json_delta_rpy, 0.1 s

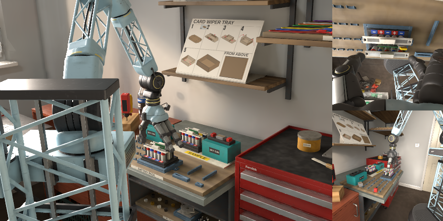R 596 -95 987, 0 0 -100, -56 -83 0, 122, tips 0 -75 177, 30 121 160, 0 70 178, -30 125 157. Base. Camera -934 -416 1633, 94 16 -31, 16 -99 -4

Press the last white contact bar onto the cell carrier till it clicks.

{"arm": {"grip": 0.71, "thumb": {"thumb_x": 0.0, "thumb_y": 2.4, "thumb_z": -0.9}, "middle": {"middle_x": 0.0, "middle_y": -3.5, "middle_z": -1.0}}}
